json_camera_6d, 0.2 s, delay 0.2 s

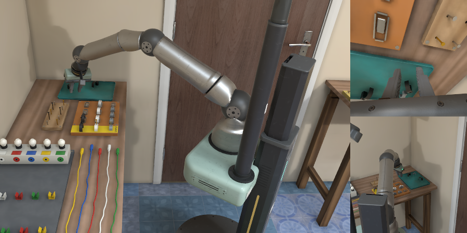R -464 -125 1622, -33 60 73, -87 10 -48, 27. Base. Camera 866, 8 -84 -53
{"arm": {"position": [-0.464, -0.125, 1.622], "rotation": [0.363, 0.794, -0.487, -0.870, 0.101, -0.483], "gripper": 0.027}, "base": [0.000, 0.000, 0.000]}

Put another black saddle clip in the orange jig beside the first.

{"arm": {"position": [-0.500, -0.169, 1.685], "rotation": [0.432, 0.870, -0.238, -0.785, 0.233, -0.574], "gripper": 0.027}, "base": [0.000, 0.000, 0.000]}
